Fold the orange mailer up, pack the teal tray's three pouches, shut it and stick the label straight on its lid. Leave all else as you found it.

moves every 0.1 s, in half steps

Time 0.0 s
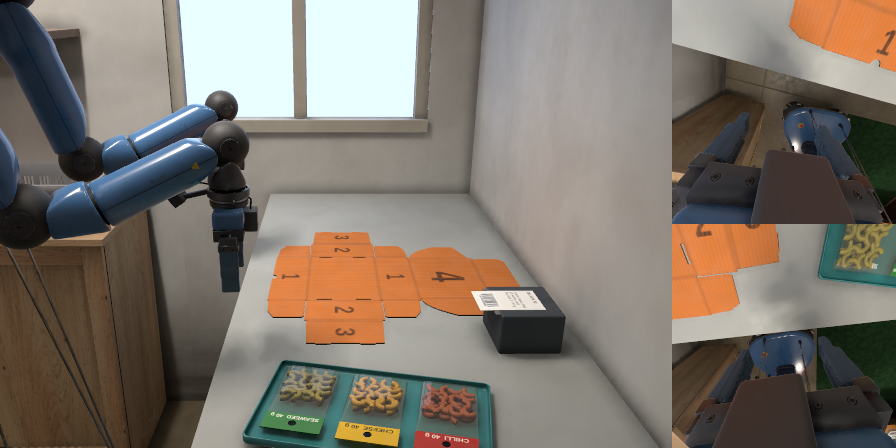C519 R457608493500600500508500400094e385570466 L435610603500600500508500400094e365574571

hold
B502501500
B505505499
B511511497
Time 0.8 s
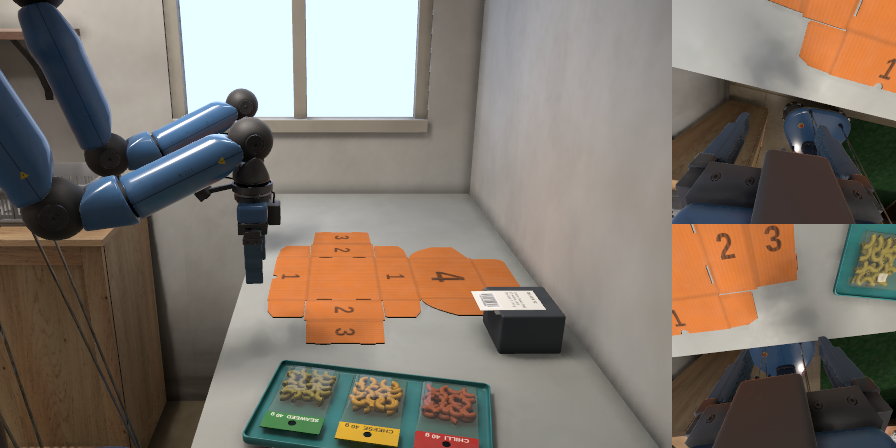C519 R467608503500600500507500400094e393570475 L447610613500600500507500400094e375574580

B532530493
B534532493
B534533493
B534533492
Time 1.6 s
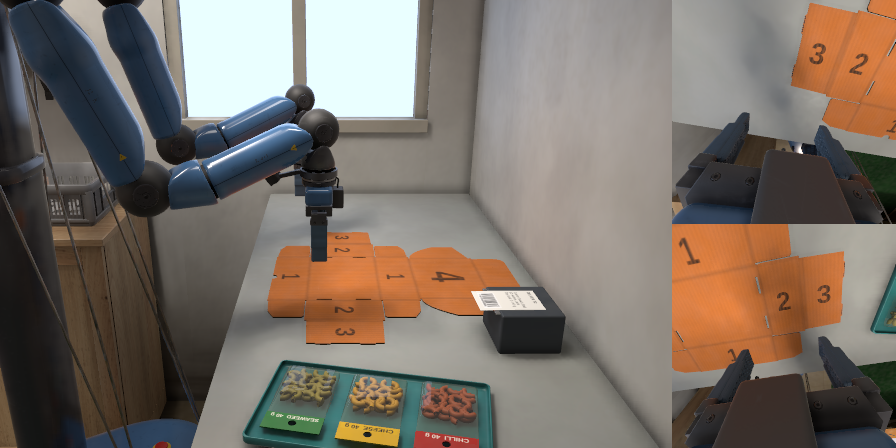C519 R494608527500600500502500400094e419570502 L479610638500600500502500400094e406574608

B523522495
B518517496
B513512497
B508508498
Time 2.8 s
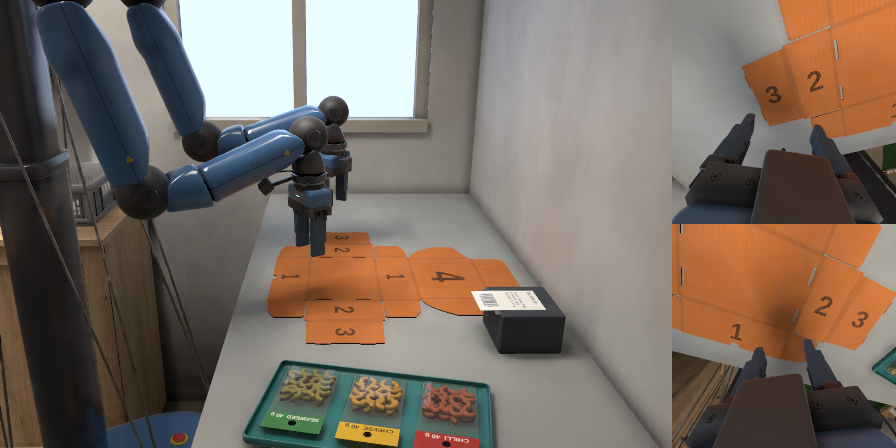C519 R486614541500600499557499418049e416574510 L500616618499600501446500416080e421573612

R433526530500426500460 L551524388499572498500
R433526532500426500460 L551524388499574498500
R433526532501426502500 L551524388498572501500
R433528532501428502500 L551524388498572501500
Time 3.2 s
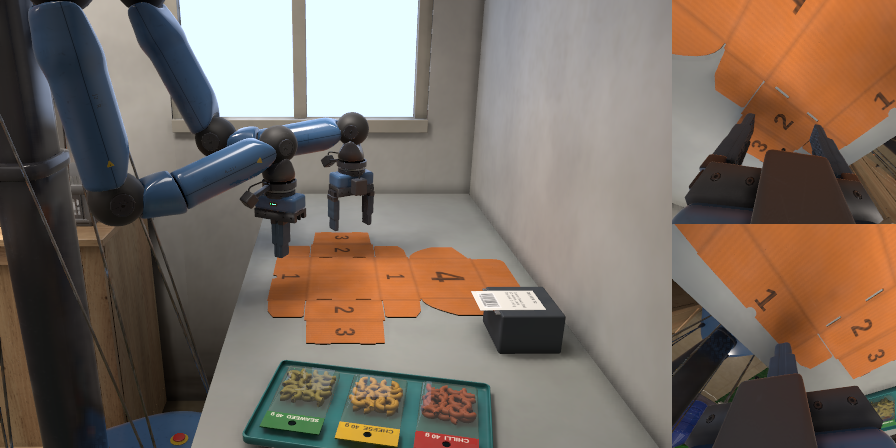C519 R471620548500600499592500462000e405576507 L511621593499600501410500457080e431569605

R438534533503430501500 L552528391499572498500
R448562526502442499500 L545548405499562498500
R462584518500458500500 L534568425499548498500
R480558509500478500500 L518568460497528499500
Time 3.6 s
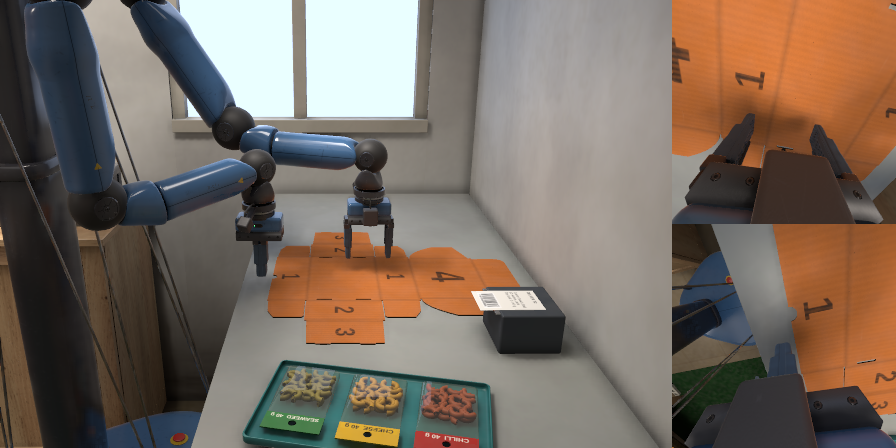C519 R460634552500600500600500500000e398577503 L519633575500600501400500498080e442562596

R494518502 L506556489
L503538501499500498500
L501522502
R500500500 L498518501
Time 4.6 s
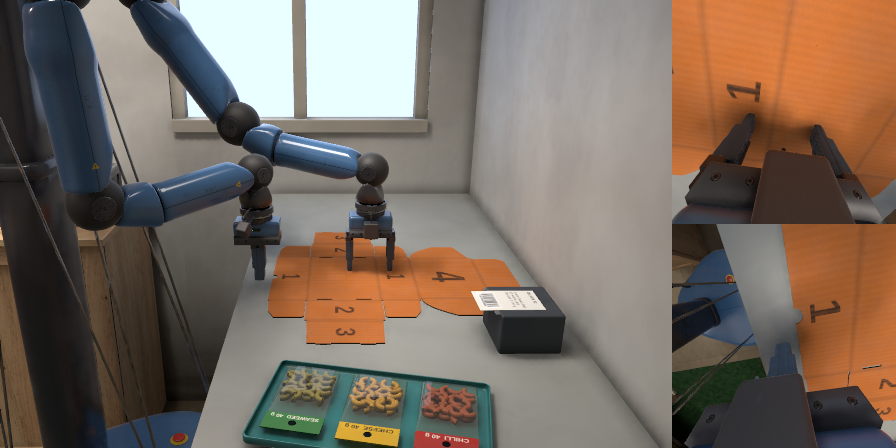C519 R460635553501600500600499501000e397577503 L520639574500600500400500500080e446559594

R507500501
R507500501
hold
hold
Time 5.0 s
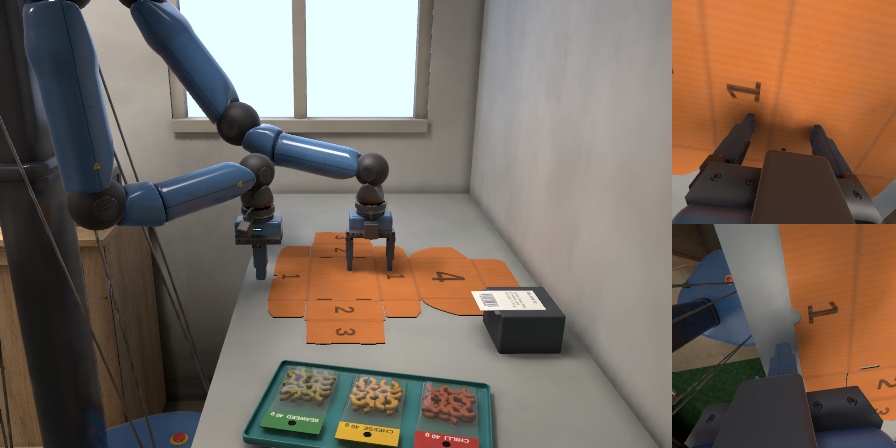C519 R460635553501600500600499501000e398577503 L520639574500600500400500500080e446559595

R502514499 L497522499
R504526500 L497526497
R506526500 L497528497
R513516499
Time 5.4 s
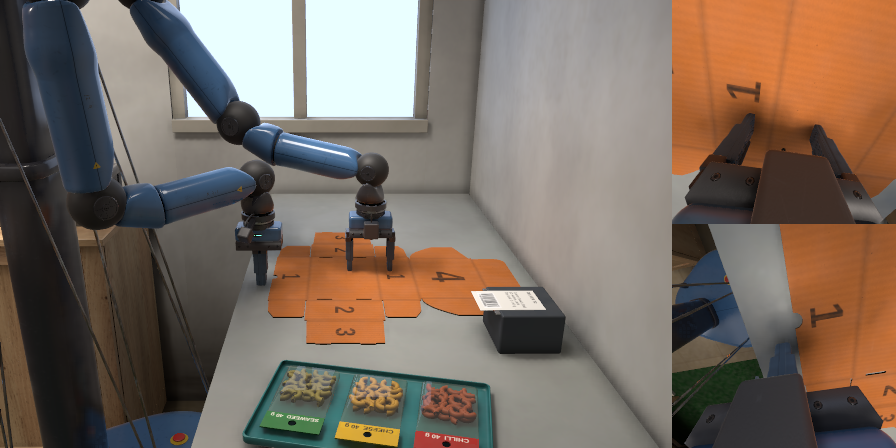C519 R461639553501600500600499501000e398577503 L520639574500600500400500500080e446559594

R519508499
R523502499
R520500500
hold
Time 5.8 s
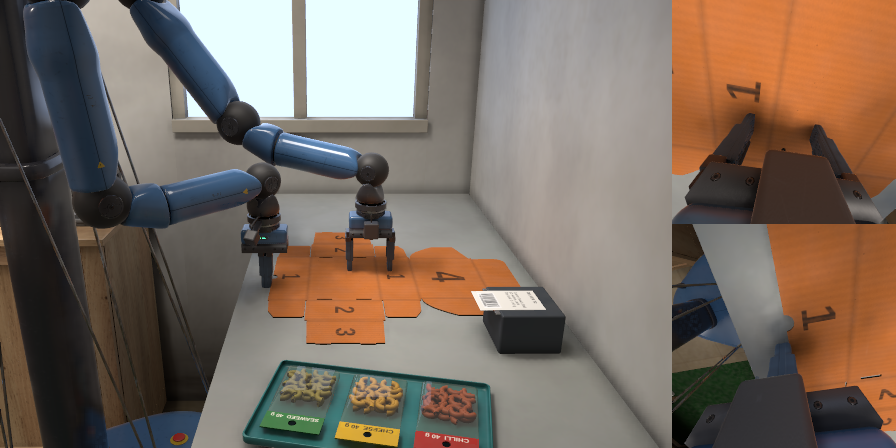C519 R463639553500600500600500501000e400577505 L520639574500600500400500500080e446559594

R511498500
R511494500
R511488500500500489500
R513482499500500478500
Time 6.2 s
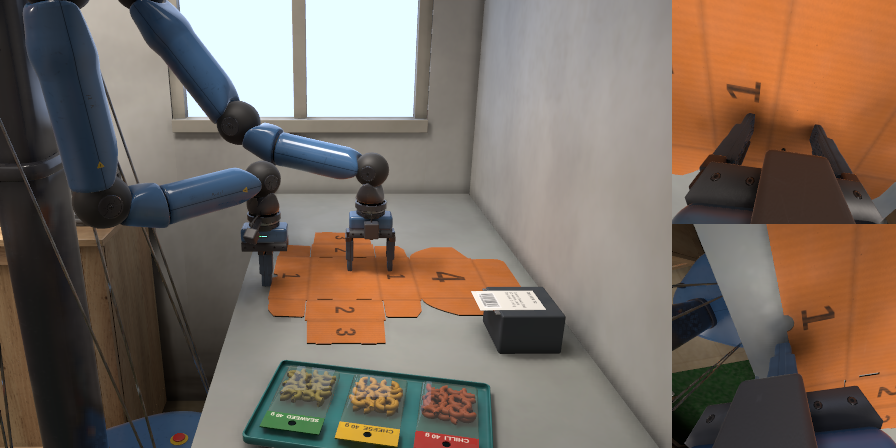C519 R464638553503600500600497501000e399577504 L520639574500600500400500500080e447559594

R515480500501500465500 L495528498
R518476501500500454500
R522472501502500447500
R525470503502500447500
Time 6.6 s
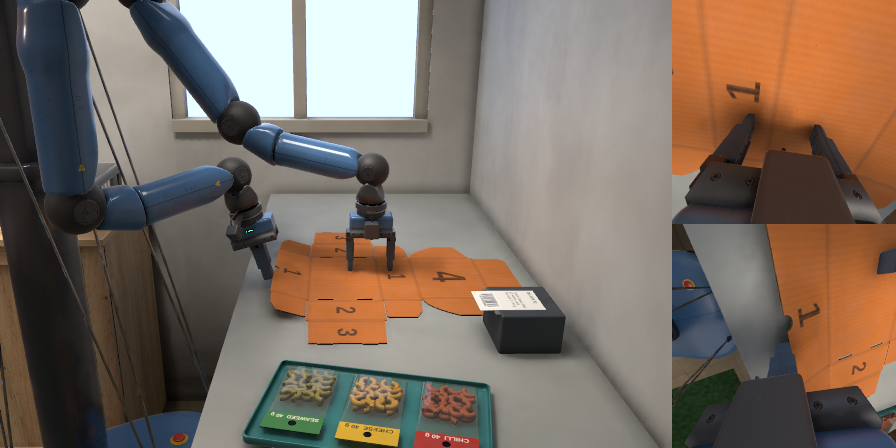C519 R465634553533594500594467501000e390577496 L520639574500600500400500499079e447559594

R529470503502500462500
R536470502502500480500
R545474503501500491500
R553480502
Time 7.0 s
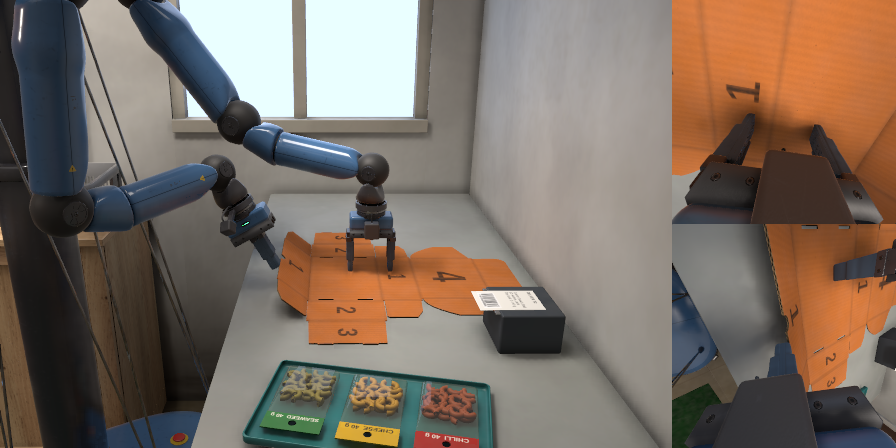C519 R470627553549587500587451501000e388576493 L520639574500600500400500499079e447558594

R559482501
R564486502
R567486500
R570492501
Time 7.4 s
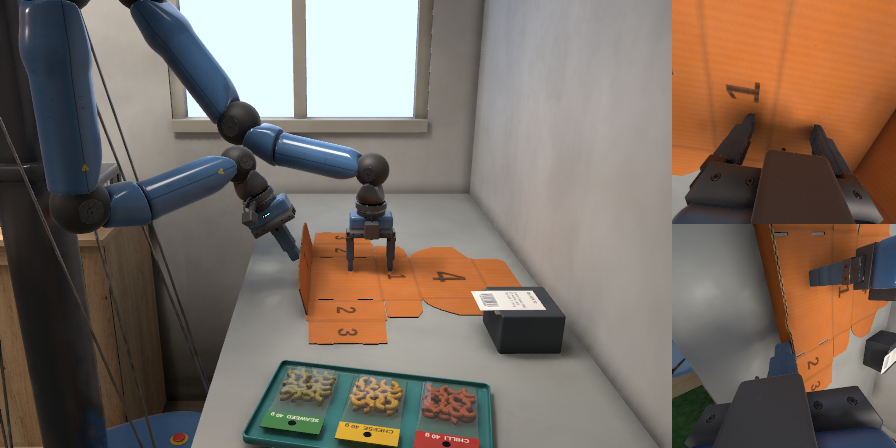C519 R480623553550587500587450501000e394577500 L520639574500600500400500499079e446559594

R567502500
R561510500
R550516501
R539518501
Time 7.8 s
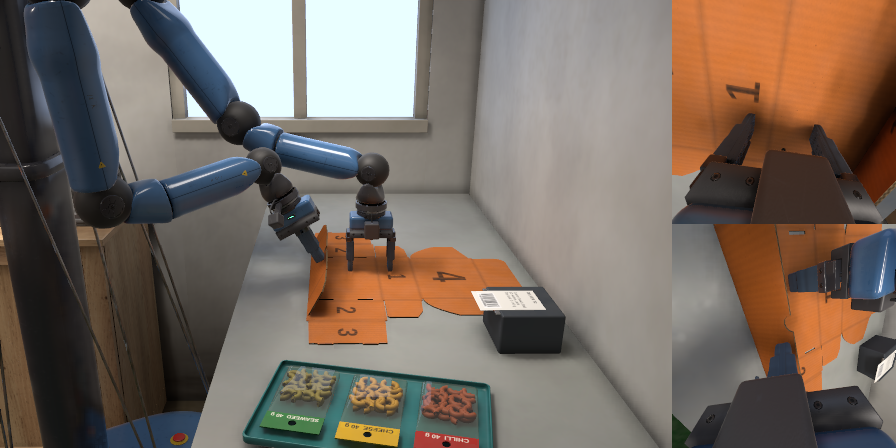C519 R494625553549587500587451501000e401577505 L520639574500600500400500499079e447559594

R523512499
R508502499
R482488499
R456480499
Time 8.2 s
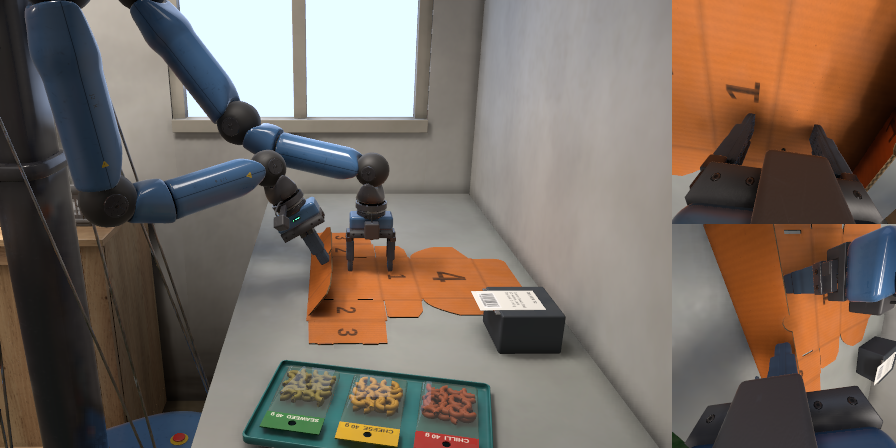C519 R495625553550587500587450501000e401576505 L520639574500600500400500499079e447559594

R439486500
R432492498500502500500
R436472488503510503500
R455450475508524508500
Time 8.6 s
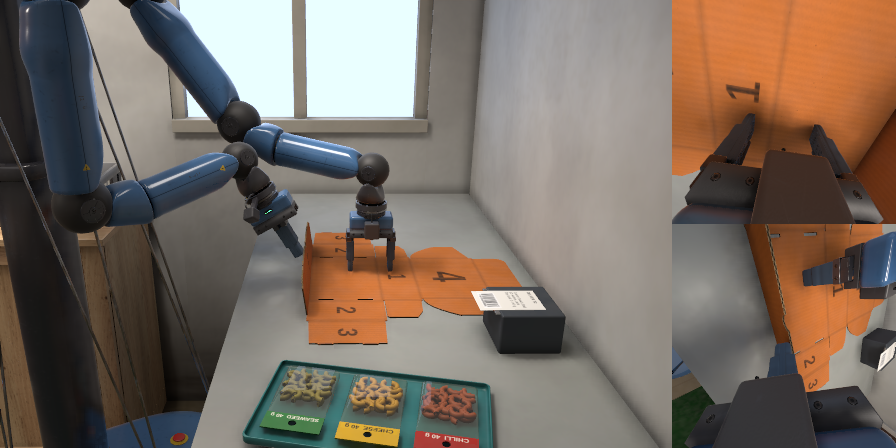C519 R480619552550587500587450497000e393577498 L520639574500600500400500499079e447559594

R514456455512544514500
R570476438516560517500
R595494432517566519500
R599506430517568521500
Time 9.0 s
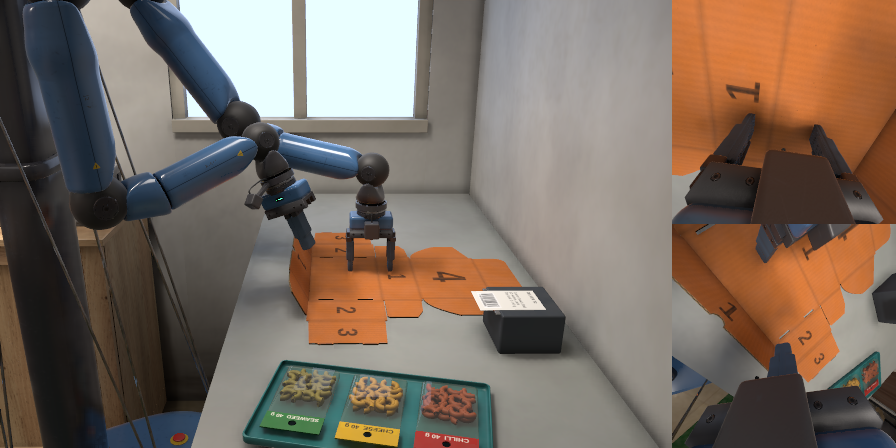C519 R490613541538592492582462457000e402577505 L520639574500600500400500499079e446559594

R599512430519568520500
R600516432519568518500
R598520435516568517500
R597524436517566519500
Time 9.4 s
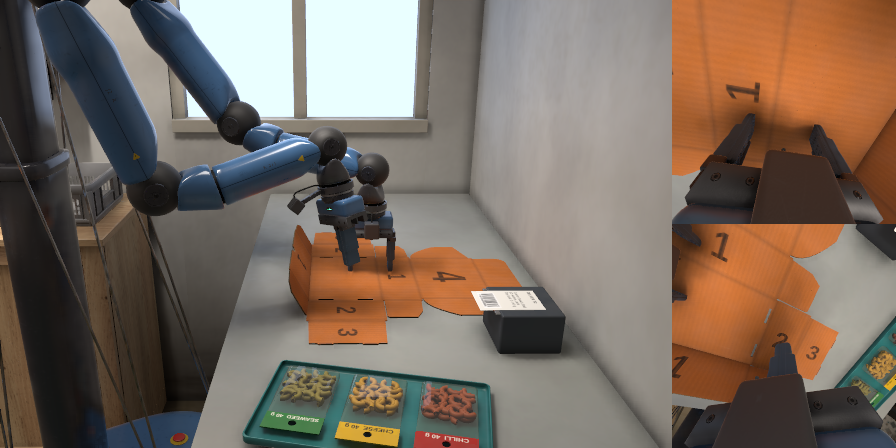C519 R509616528521597490557480421000e425571510 L520639574500600500400500499079e446559594

R588532441516562517500
R582538448515560515500
R564550462514548512500
R544562475509532507500
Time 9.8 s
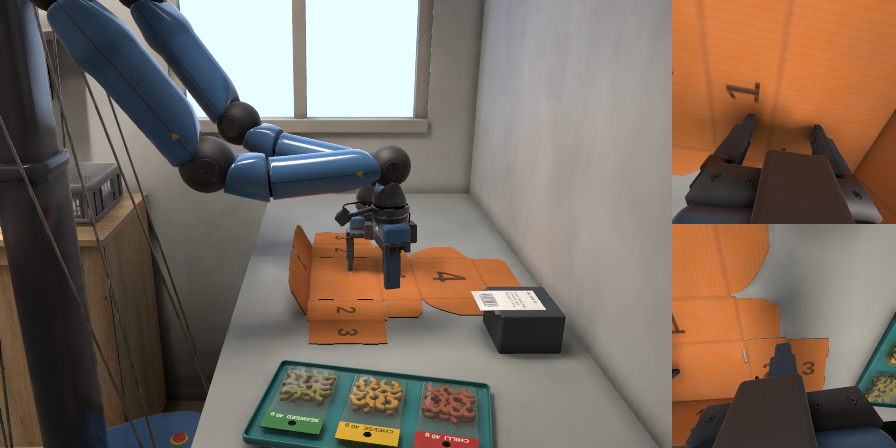C519 R529624515504600497513497401000e448560507 L520639574500600500400500499079e446559594

R532570482507524506500
R524552490504516505500
R511524495
hold
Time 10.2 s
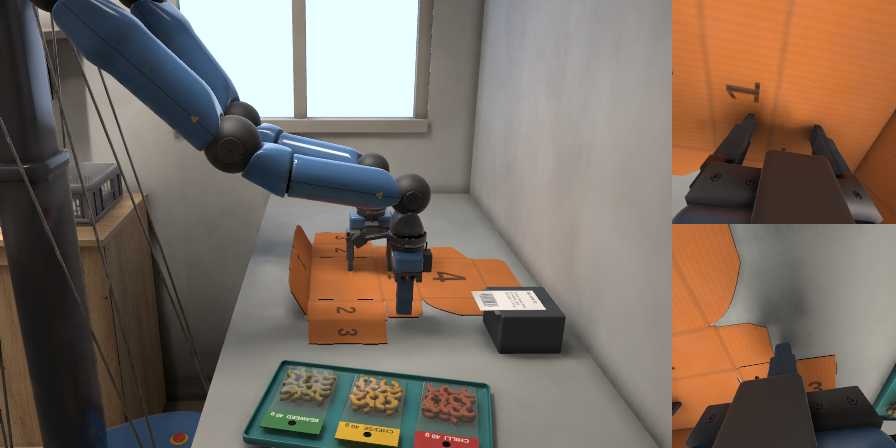C519 R533634512500600500500500400000e458552506 L520639574500600500400500499079e446559594

hold
hold
hold
R504506500
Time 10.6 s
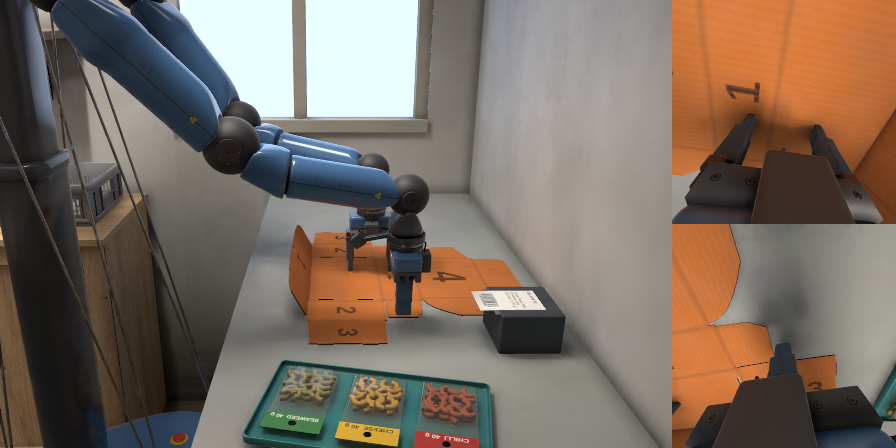C519 R533634512500600500500500400000e457553506 L520639574500600500400500499079e447559594

R504508500
hold
hold
R504506500
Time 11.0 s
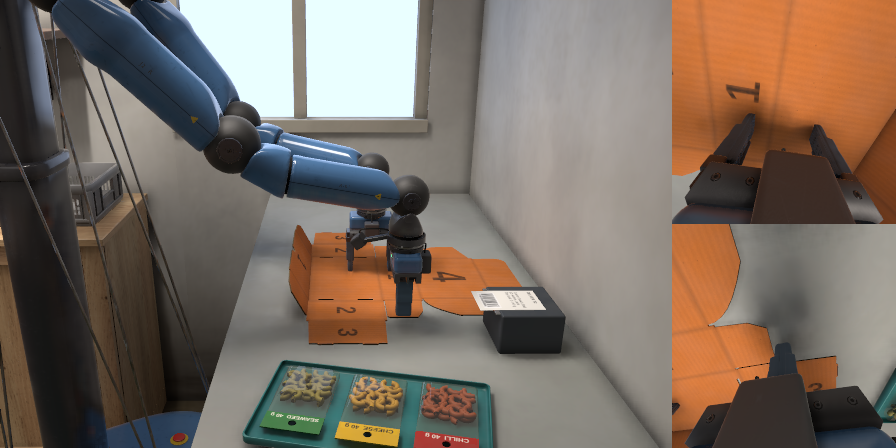C519 R533635512500600500501500400000e457552506 L520639574500600500400500499079e447559594

R507518501
R510530504500498500500
R509526505
R505516507
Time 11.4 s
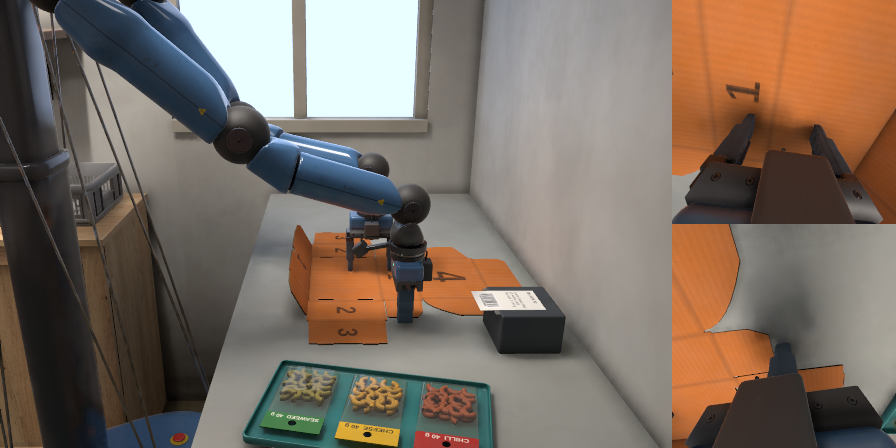C519 R534639513500600500502500400000e461548506 L520639574500600500400500499079e446559594

R505508511
R504504514
R504504509501500491500
R505502507500500480500
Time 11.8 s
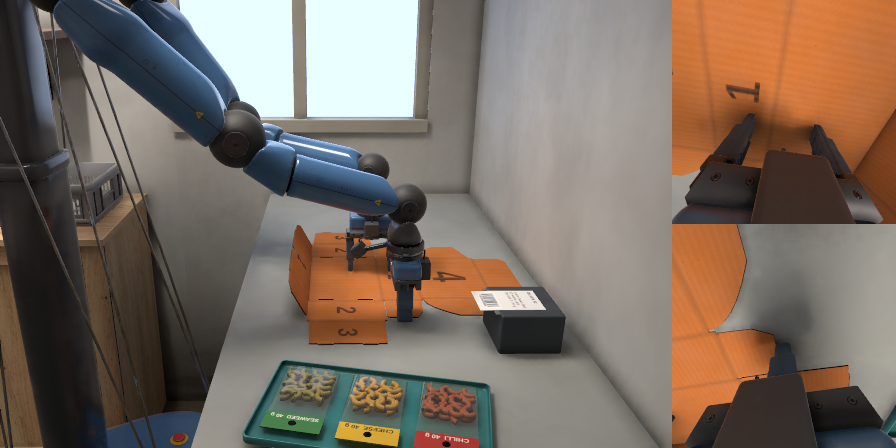C519 R534639514503600500501500400000e459550507 L520639574500600500400500499079e446559594

R503502507501500467500
R502500506503500460500
R502494506501500471500
R503488507502500488500
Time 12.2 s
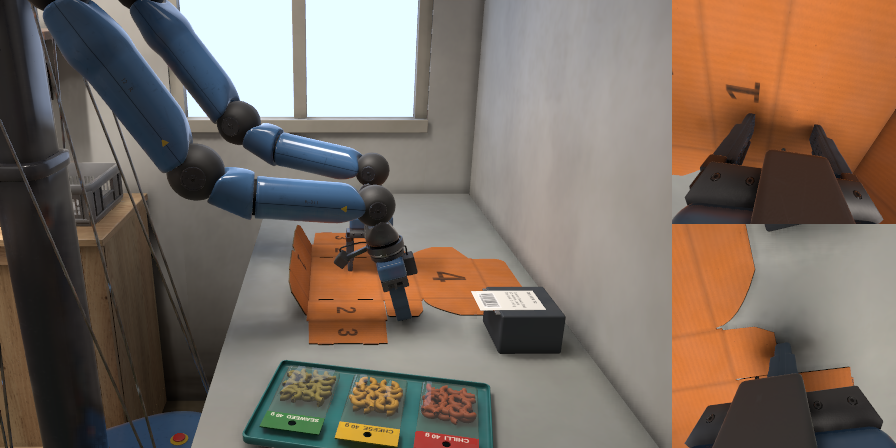C519 R534638515528596500501499400000e441564506 L520639574500600500400500499079e447559594

R504484509508500499500
R505480511518500501500
R504480514532500499500
R502482516546500500500
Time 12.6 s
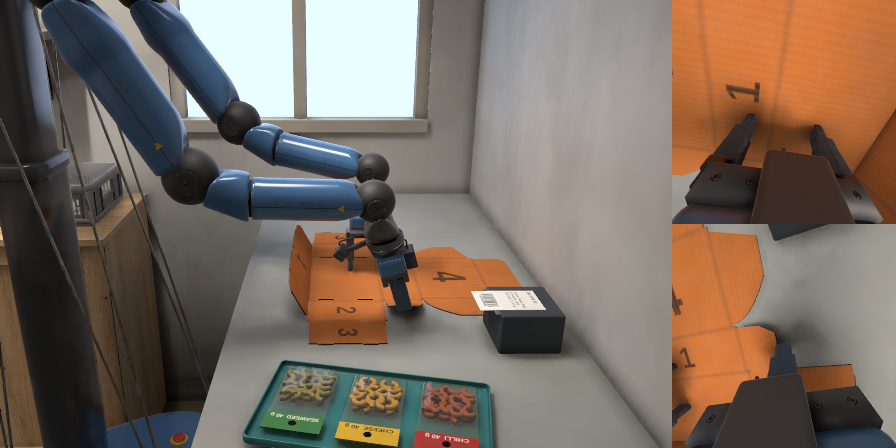C519 R534633516528595516501516401000e439565504 L520639574500600500400500499079e447559594

R503484518553500502500
R503484523553500502500
R504486524548500500500
R503492527541500500500
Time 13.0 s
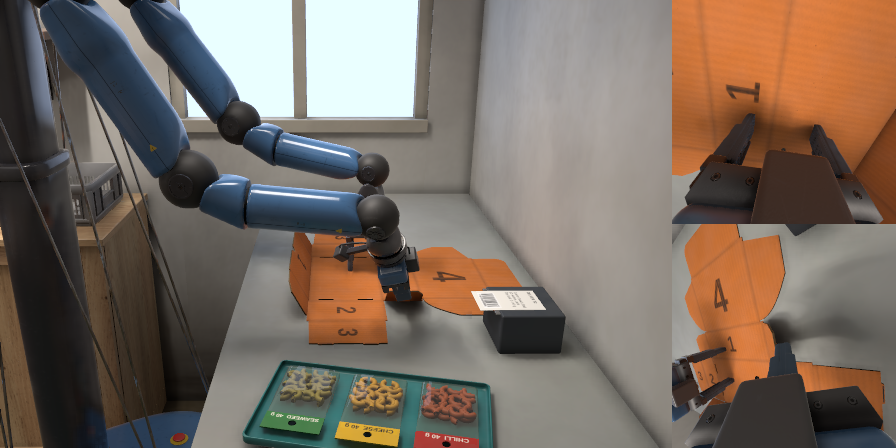C519 R534629520527583549501550414000e440565498 L520639574500600500400500499079e447559594

R504492524528500499500
R504490524
R502486532502498504500
R504484540500496506500
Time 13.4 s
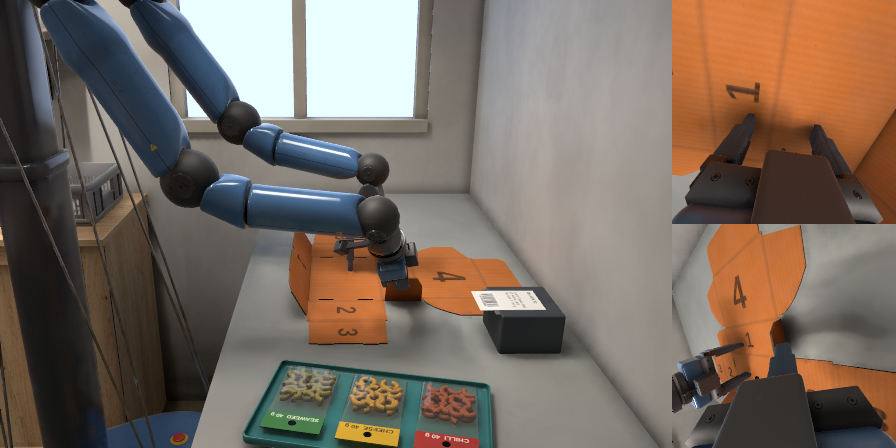C519 R534626527526579556501557418000e440565498 L520639574500600500400500499079e447559594

R504486550500496506500
R504492557500496504500
R504506561498496505500
R504520561494496507500
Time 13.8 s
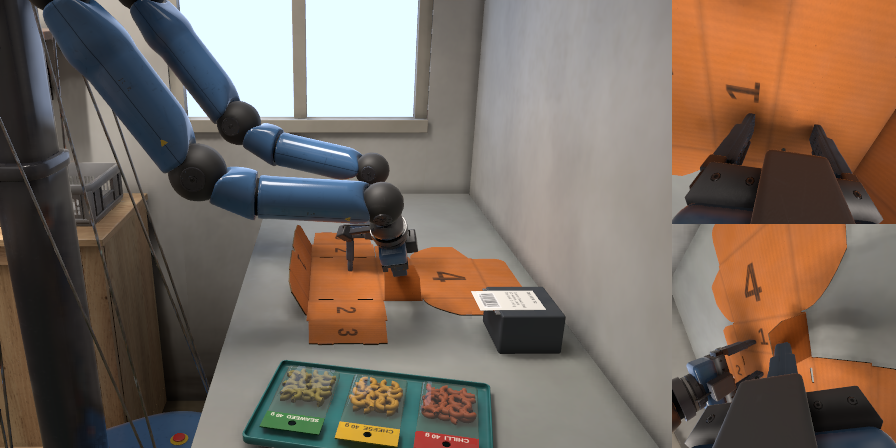C519 R533625539521581555502556417000e443563502 L520639574500600500400500499079e447559594

R504534555488496507500
R503544544483498507500
R502544530482498503500
R502536516486498502500
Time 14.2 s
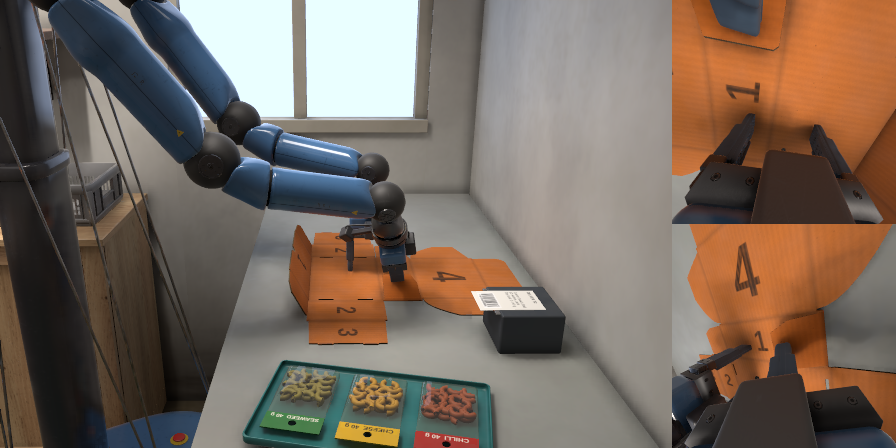C519 R533633548517587546501547412000e448560509 L520639574500600500400500499079e446559594

R503526507492500501500
R502518504496500500500 L494526500
R503516501 L498494510500490500500
R502518499498500501500 L500456522500474500500
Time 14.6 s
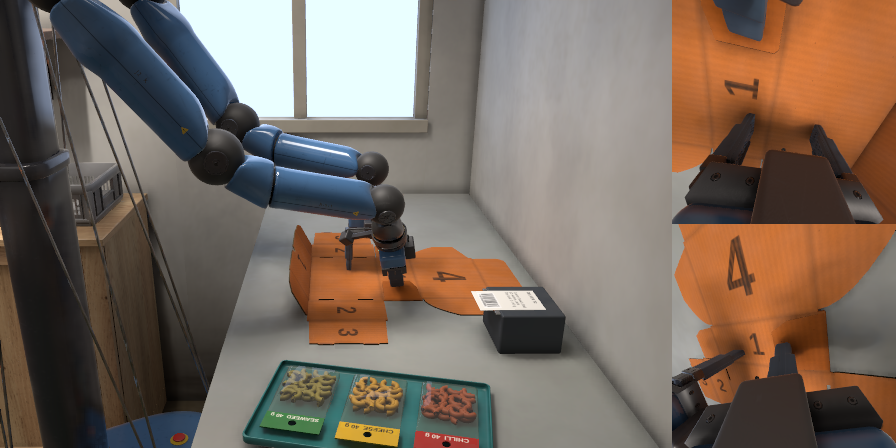C519 R533636549517589543502543410000e449558511 L519638574499600500400499497080e446560595

R501518497 L514446540499456498500
L519470555499442498500
L521488561500434500500
L524494562500432500460
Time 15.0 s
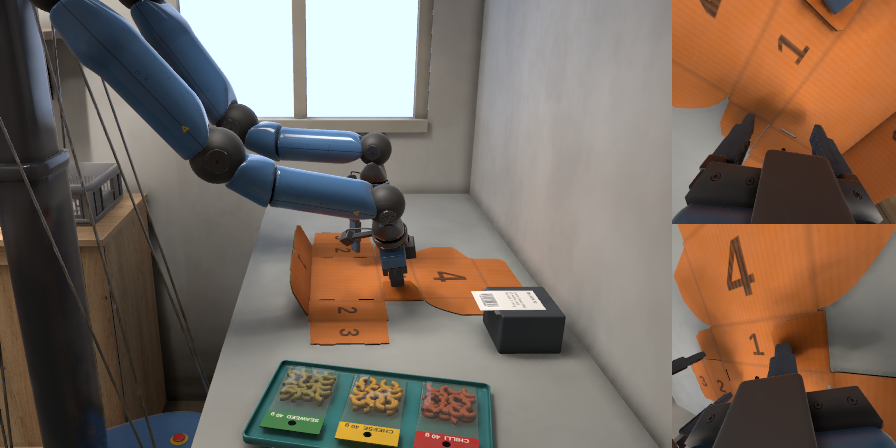C519 R534636549517589542502543410000e450558511 L523630587501600500413500451080e445561599

L524496562500432500460
L523494560500432500460
L523494560500434500500
L521494561501434502460
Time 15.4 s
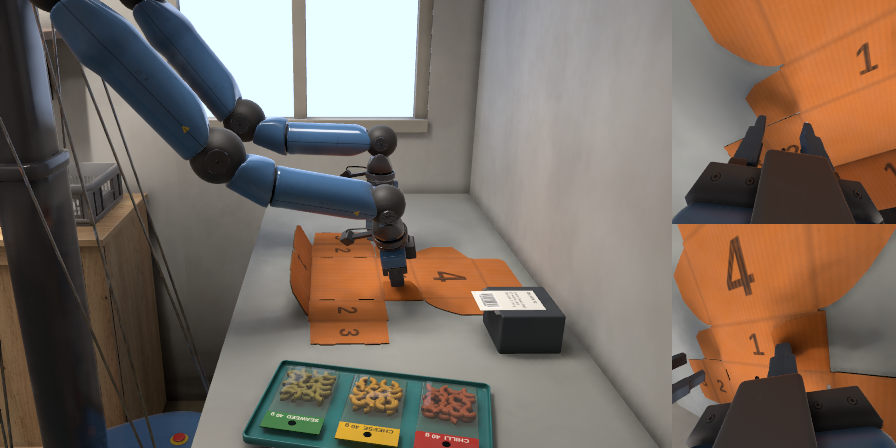C519 R534636549517589542502543410000e450558511 L527628601501600500449500414043e448559605

L521494561501434502460
L522498558500434500464
L519520551500442500500
L515550541500454500500
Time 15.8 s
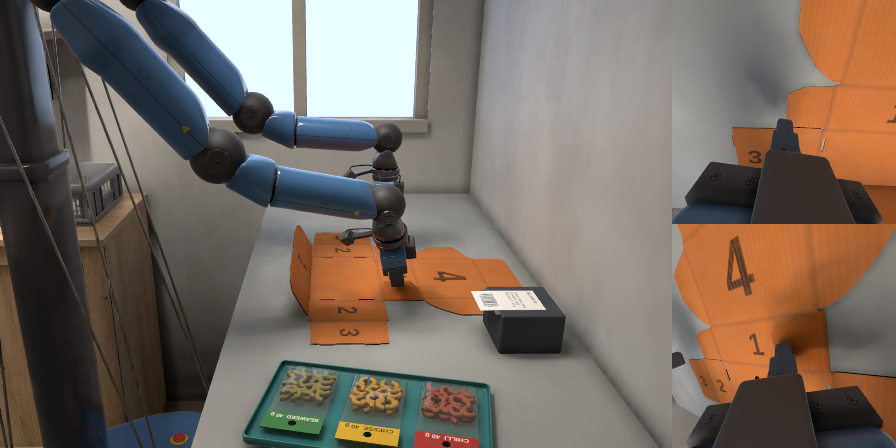C519 R534636549517589542502543410000e450558511 L531631613500600500493500400000e452556610

L513544525500472500500
hold
L503502501502498499500
L502502499
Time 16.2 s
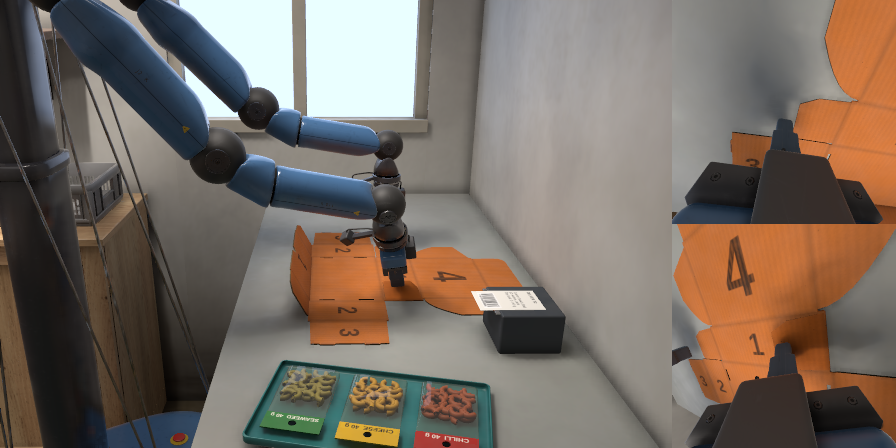C519 R534636549517589542502543410000e450558511 L532634615500600500502500400000e455553611

hold
hold
L504516500
L508530499
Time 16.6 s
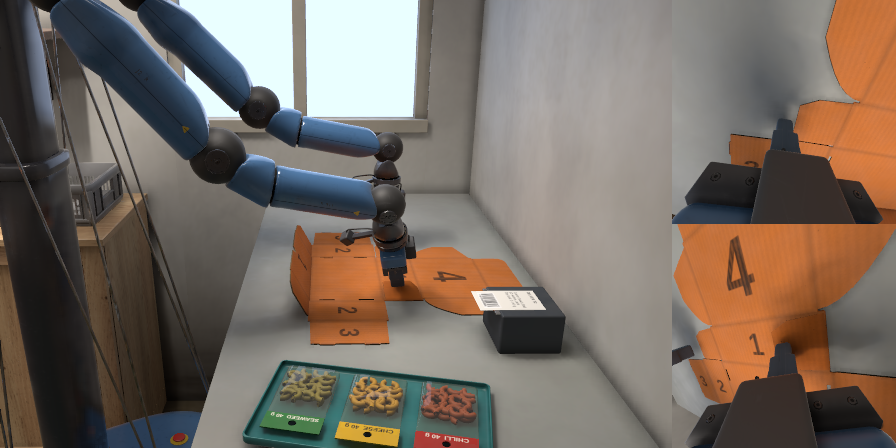C519 R534636549517589542502543410000e450558511 L532637615500600501502501400000e456553611

L507528497
L506518493500498500500
L504510488
L503504486
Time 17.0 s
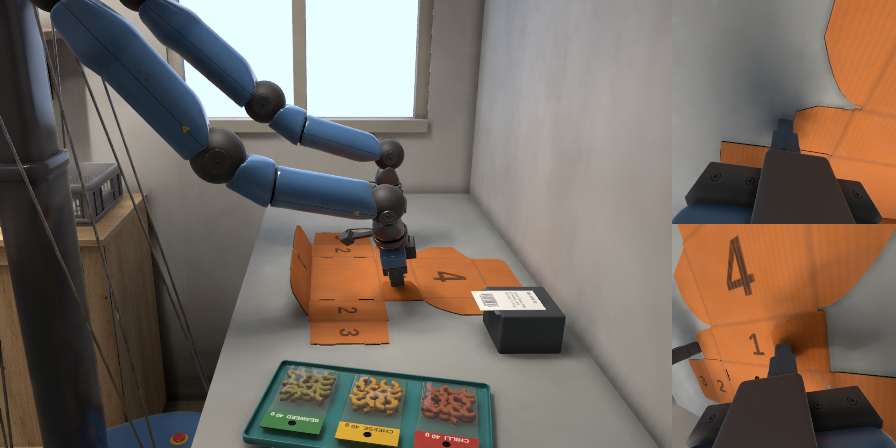C519 R534636549517589542502543410000e450558511 L533639613501600501503501400000e459549611

L502502490500500494500
L504500494499500483500
L501500493498502470500
L501498493500502459500
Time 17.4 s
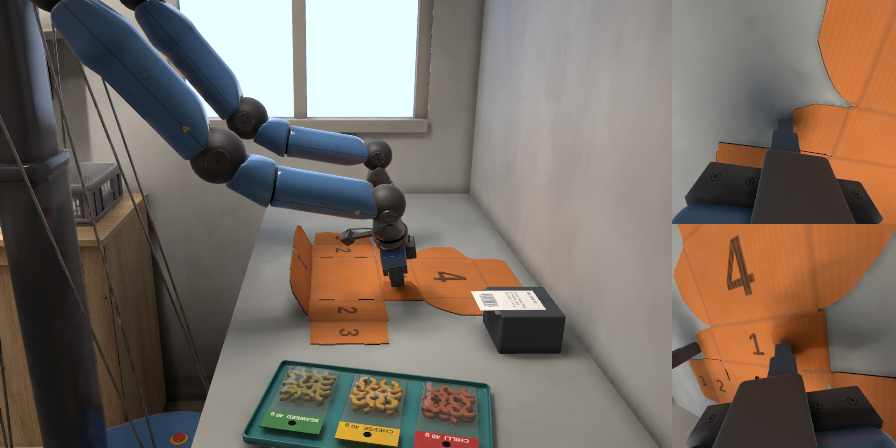C519 R534636549517589542502542409000e450558511 L533639613518598501502501400000e449559610

L500494494499500468500
L501488493
L503482492492500497500
L504480490485500500500
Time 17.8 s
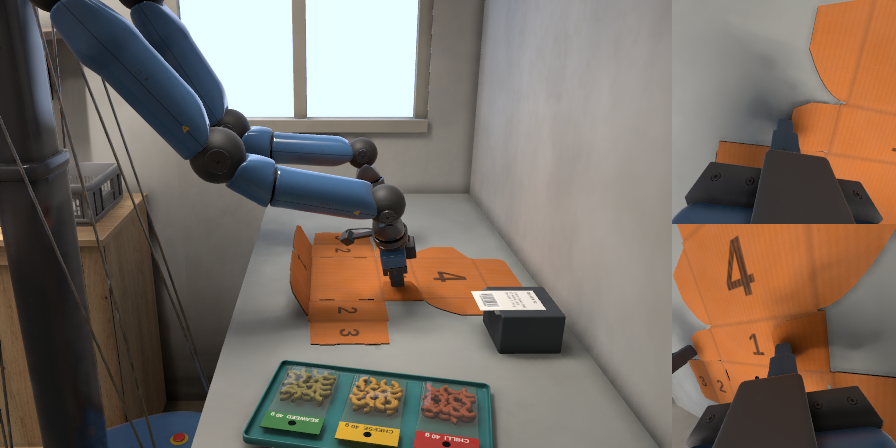C519 R534636549517589542502542409000e450558511 L532635612528596498502498400000e438566610

L504480488470500500500
L502480484454500500500
L501482482448500500500
L502482480448502500500
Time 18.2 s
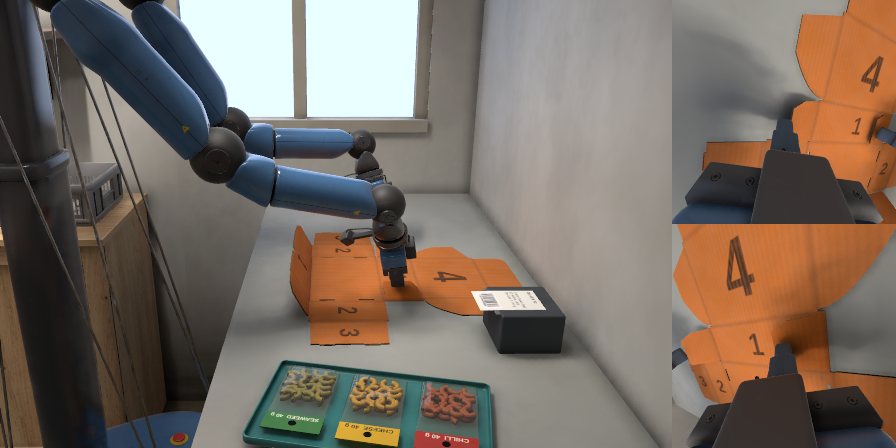C519 R534636549517589542502542409000e450558511 L533631610529590468502466406000e438565615

L503486475452502500500
L502490473457500501500
L503490475471500499500
L503490475
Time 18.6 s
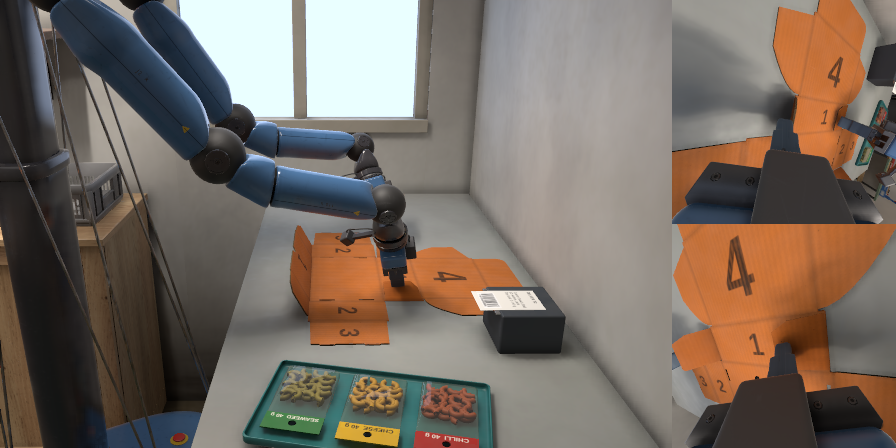C519 R534636549517589542502542409000e450558511 L533628605529579446501444417000e440564619

L504488468497500499500
L503482462499498498500
L504484453
L505490446501496497500
